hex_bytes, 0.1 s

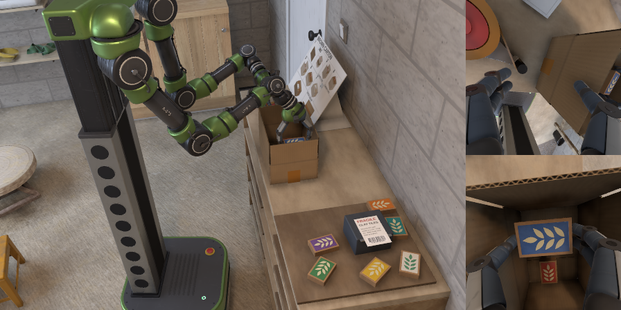R 153 1050 1404, 3 96 -27, -99 0 -11, 79, tips 0 -47 145, 12 49 146, -12 49 146. L 83 1045 1673, 29 88 -39, 33 -47 -82, 99, tips 0 59 145, 12 -58 146, -12 -58 147. Base. Camera 1193, -5 61 79, 100 8 0

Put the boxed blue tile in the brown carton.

7B58069158008008007D880080080080080080080080080080080080080080080035B800800800800800800800800800800800800
